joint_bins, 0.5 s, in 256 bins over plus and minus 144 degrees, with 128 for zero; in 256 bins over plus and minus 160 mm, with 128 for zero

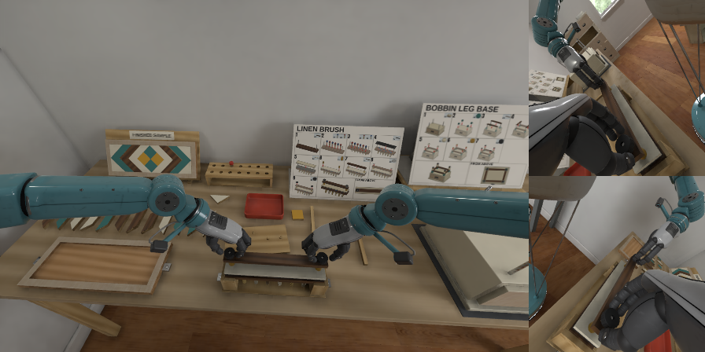R joints 89 49 -111 109 102 -36 -42, 391 -130 923, 0 -1 -100, 1 100 -1, 31, tips 15 24 124, 22 70 125, 4 70 125. L joints 85 47 -106 110 95 -38 -33, 391 107 926, 0 1 -100, -4 100 1, 31, tips 15 -24 124, 21 -70 126, 4 -70 126. Torso joints 363. Base. Camera 133 4 1426, 74 4 -67, 5 -100 0

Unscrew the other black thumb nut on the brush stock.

125 132 129 139 84 126 189 83 128 128 128 128 128 128 128 128 128 123 121 137 115 141 107 94 82 128 128 128 128 128 128 128 128 128 128 128 128 128
